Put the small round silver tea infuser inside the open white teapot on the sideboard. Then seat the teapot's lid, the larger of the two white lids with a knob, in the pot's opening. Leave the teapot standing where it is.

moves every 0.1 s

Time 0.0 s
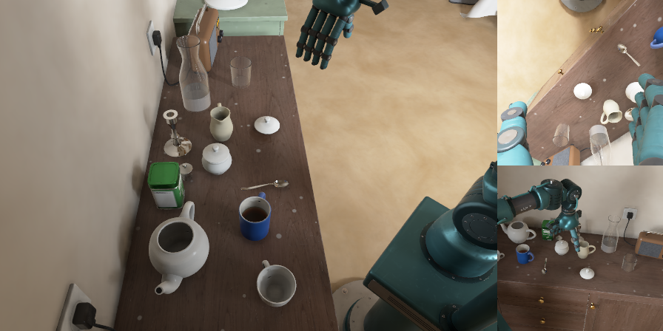C550 R549609443500600500432500427126t500424645i535574647m512574647r488574647l465574647

hold
Ri500503499l500503499
Ri500511495l500511495
Ri500517491l500517491
Ri500521487l500521487
Ri500517489l500517489
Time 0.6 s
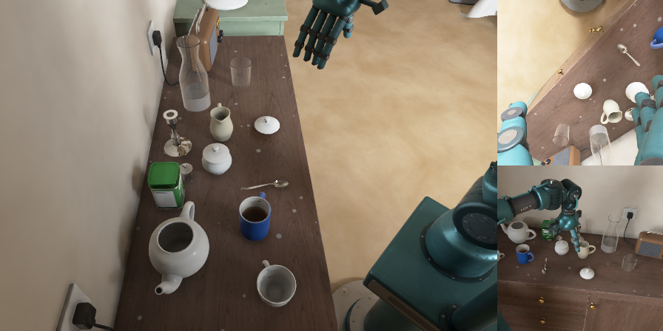C550 R549609443500600500431500427126t500424645i535589639m512574647r488574647l465589639

Ri500512492l500512492
Ri500507494l500507494
Ri500504496l500504496
hold
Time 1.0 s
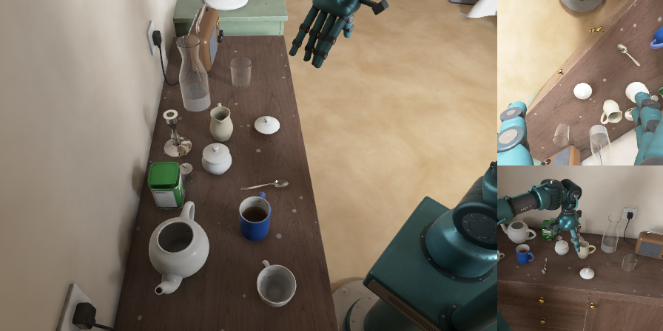C550 R549609443500600500431500427126t500424644i535601631m512574647r488574647l465601631

R493503498500501500500t500504500m500496500r500496500
R483508495500503500500t500507500m500493500r500493500
R469514491500508500500t500510500m500490500r500490500
R458518488500514500500t500511500m500490500r500490500
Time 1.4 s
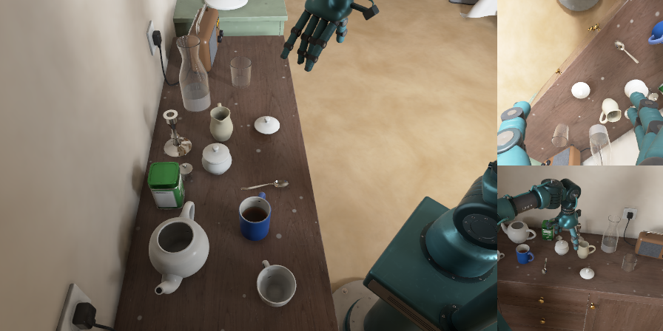C550 R543612441500600500428500430118t500430645i535602629m512566647r488566647l465602629

R451521486500519500500t500510499m500490499r500490499
R450522485500521500500t500508499m500489499r500489499
R451522485500521500500t500506500m500489500r500489500
R450522486500521501500t500506499m500489500r500489500
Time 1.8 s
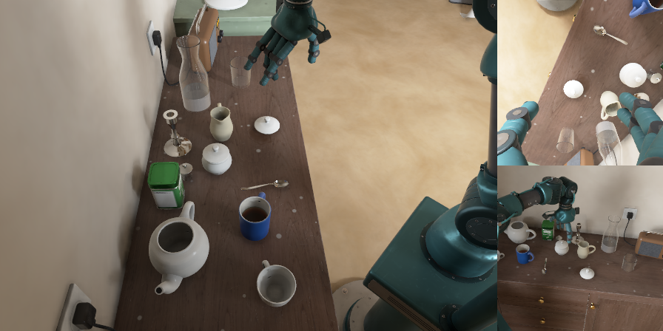C550 R527619436501600500414501449098t500439645i535603629m512555646r488555646l465603629

R449523486500521501500t500507499m500489500r500489500
R449523485500521501500t500508499m500489500r500489500
R450522485500520501500t500509500m500488500r500488500
R451522486500520501500t500510500m500488500r500488500
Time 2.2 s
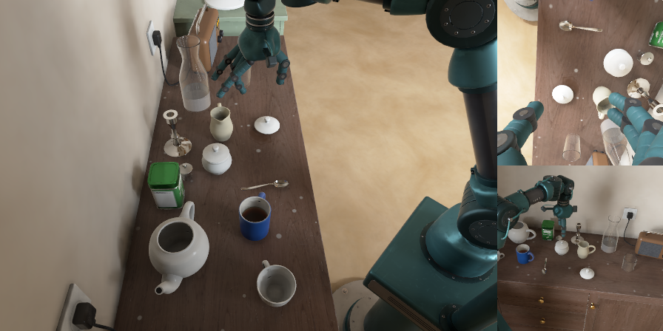C550 R505629430500600500402500479076t500446644i535603629m512540647r488540647l465603629

R450522486500520501500t500511500m500488500r500488500
R450523485500521500500t500511500m500488500r500488500
R450523486500521500500t500511500m500495500r500495500
R451526486500521501500t500510500m500495500r500495500
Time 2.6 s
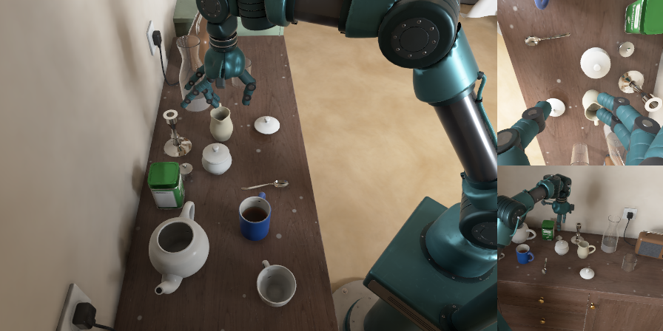C550 R485638424501600500400501506053t500456645i535603629m512528647r488528647l465603629

R452528486500521501500t500511500m500496500r500496500
R455530487500520501500t500512500
R457534488500521500500t500512500m500498500r500498500
R460538489500521501500t500504499i500500501m500496499r500496499l500500501
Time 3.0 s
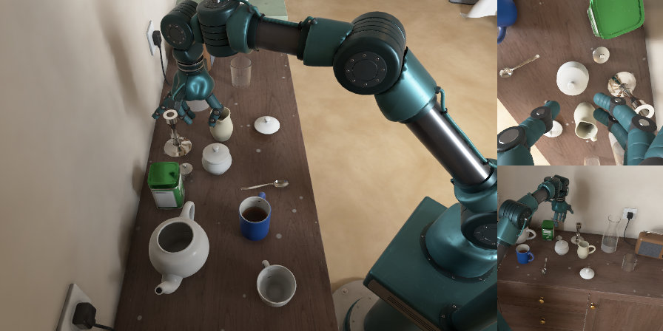C550 R469648420500600500405500531041t500466645i535603629m512524647r488524647l465603629

R466544490500519501500t500513497i500498502m500489497r500489497l500498502
R473548492500516501500t500502500i500500501m500501500r500501500l500500501
R482546495500511500500t500503500m500501501r500501501
R492538498m500506502r500506502
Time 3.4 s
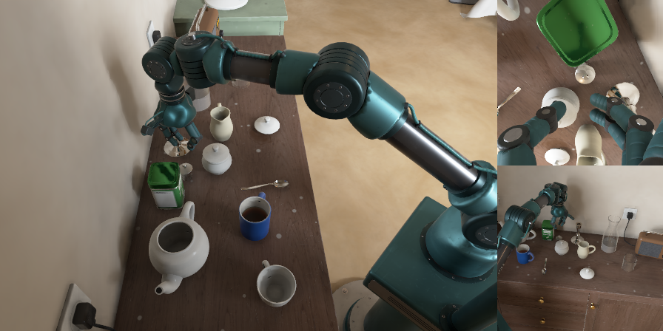C550 R456667416501600500416501554030t500473644i535602629m512521646r488521646l465602629

R498525499
R500511500m500502500r500502500
hold
R500500500
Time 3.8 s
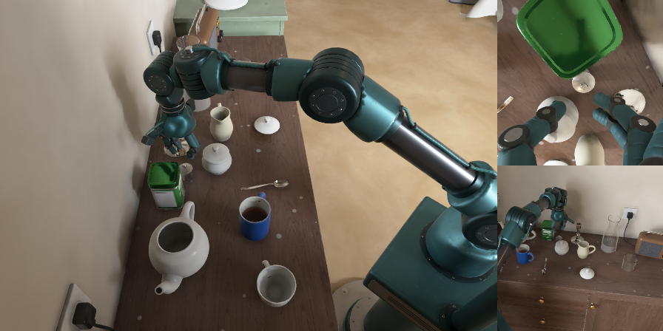C550 R455673416500600500416500555033t500473644i535603629m512524647r488524647l465603629

hold
R500502500t500501500m500498500r500498500
R499512501t500504500m500495500r500495500
R499523502
R498533502t500504500m500495500r500495500
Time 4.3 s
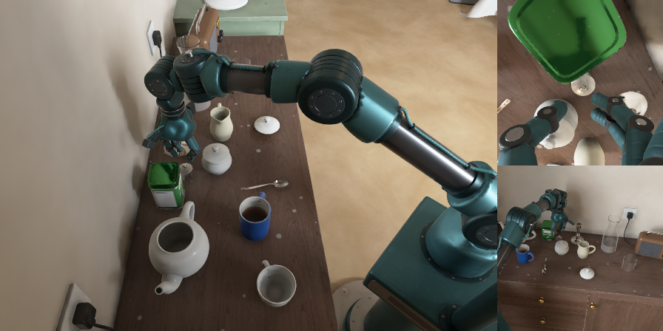C550 R455676416500600500416500555029t500475644i535603629m512521647r488521647l465603629

R498534502t500504500m500495500r500495500
R499529502t500504500m500495500r500495500
R500520501t500504500m500495500r500495500
R500511500t500504500m500501500r500495500
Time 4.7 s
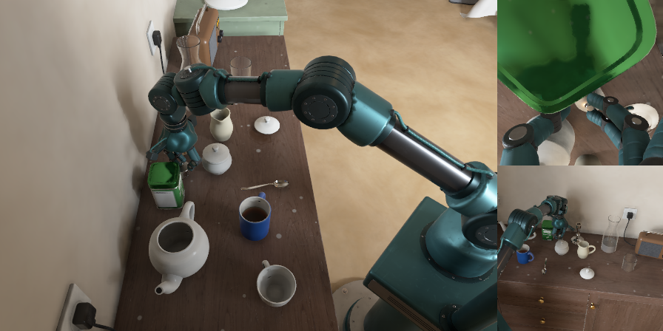C550 R455688417500600500416500555018t500479644i535603629m512515646r488515646l465603629

Rt500504500m500502500r500496500
Rr500496500
Rt500504501r500496501
hold
